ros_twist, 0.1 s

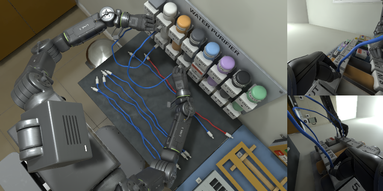R 588 34 149, 68 52 -51, 5 66 75, 3, tips 14 28 104, 13 50 105, 6 38 52, -9 36 47, -18 35 43. L 586 193 309, 69 -52 -50, -3 67 -74, 1, tips 14 -31 105, 13 -52 106, 6 -38 52, -8 -36 47, -18 -35 43. Base. Camera 183 -177 1286, 17 19 -97, 74 -67 0

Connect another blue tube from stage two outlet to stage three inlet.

right_twist: {linear: {x: -0.023, y: -0.016, z: 0.020}, angular: {x: 0.00, y: 0.00, z: 0.00}}
right_gripper: {position: 0.000}
right_thumb: {thumb_x: -0.016, thumb_y: -0.090, thumb_z: 0.035}
right_index: {index_x: -0.015, index_y: 0.091, index_z: 0.035}
right_middle: {middle_x: 0.000, middle_y: 0.000, middle_z: 0.000}
right_ring: {ring_x: 0.000, ring_y: 0.000, ring_z: 0.000}
right_little: {little_x: 0.000, little_y: 0.000, little_z: 0.000}
left_twist: {linear: {x: -0.024, y: 0.013, z: 0.016}, angular: {x: 0.00, y: 0.00, z: 0.00}}
left_gripper: {position: 0.000}
left_thumb: {thumb_x: -0.015, thumb_y: 0.106, thumb_z: 0.040}
left_index: {index_x: -0.015, index_y: -0.101, index_z: 0.035}
left_middle: {middle_x: 0.000, middle_y: 0.000, middle_z: 0.000}
left_ring: {ring_x: 0.000, ring_y: 0.000, ring_z: 0.000}
left_little: {little_x: 0.000, little_y: 0.000, little_z: 0.000}
cmd_vel: {linear: {x: 0.000, y: 0.000}, angular: {z: 0.00}}
